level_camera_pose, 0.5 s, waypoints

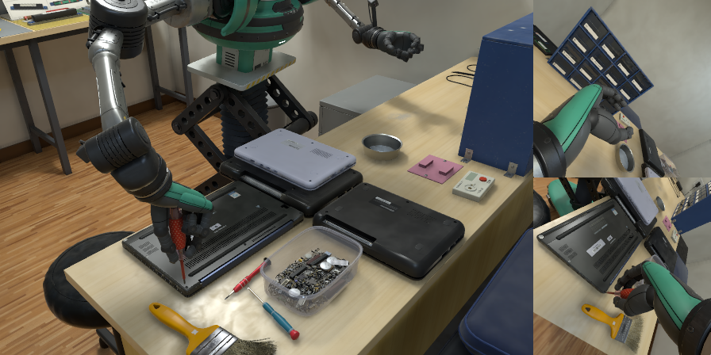R -146 485 590, -1 97 -23, 60 19 77, 10, tips 16 33 124, 24 58 125, 6 57 125, -10 44 56, -22 42 51. L 365 377 1313, -19 2 -98, -98 3 20, 42, tips 15 -18 124, 23 -75 126, 6 -75 125, -10 -40 66, -21 -39 60. Base. Camera 584, -1 51 86, 100 2 0
R463621397499597477560519577010t500500500i500500500m500500500r500500500l500500500 L591594578481502402402503520042t500500500i500500500m500500500r500500500l500500500 B500500500

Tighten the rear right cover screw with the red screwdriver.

R464621397516597482483520596001t501516495i498490496m500494499 L591594578480501402402503520042
